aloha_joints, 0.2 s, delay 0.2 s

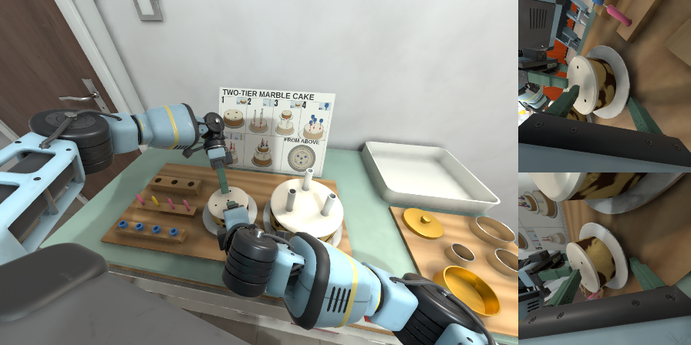R joints 84 -1 -81 112 16 -87 149, 417 173 63, 58 47 -66, -52 -41 -75, 88. L joints 122 38 -113 64 -38 97 -34, 510 252 63, -58 -46 -67, 54 41 -74, 88. Torso joints 366. Base. Head 20 43. Camera 206 28 473, 69 25 -68, 34 -94 0
[2.129, 0.670, -1.969, 1.115, -0.658, 1.691, -0.586, 0.80, 1.467, -0.021, -1.405, 1.956, 0.273, -1.513, 2.598, 0.80, 0.366, 0.000, 0.000, 0.000, 0.346, 0.750]

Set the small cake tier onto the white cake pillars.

[2.130, 0.684, -1.969, 1.160, -0.661, 1.665, -0.567, 0.80, 1.467, -0.031, -1.402, 1.925, 0.274, -1.492, 2.590, 0.80, 0.366, 0.000, 0.000, 0.000, 0.345, 0.750]
